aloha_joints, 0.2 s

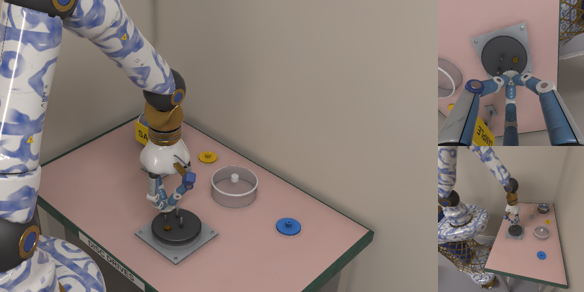R joints -16 22 -16 124 11 36 -138, 427 11 86, 0 1 -100, -63 77 1, 7, tips 0 -12 146, 11 6 146, -9 5 146. Torso joints 521. Base. Camera -305 -636 939, 65 47 -59, 60 -80 3
[-0.273, 0.379, -0.282, 2.170, 0.192, 0.620, -2.402, 0.05, 0.000, -0.012, 0.146, 0.011, 0.006, 0.146, -0.009, 0.005, 0.146, 0.521, 0.000, 0.000, 0.000]

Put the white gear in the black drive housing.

[-0.257, 0.403, -0.273, 2.176, 0.201, 0.593, -2.421, 0.00, 0.000, -0.006, 0.144, 0.004, 0.002, 0.143, -0.004, 0.001, 0.143, 0.521, 0.000, 0.000, 0.000]
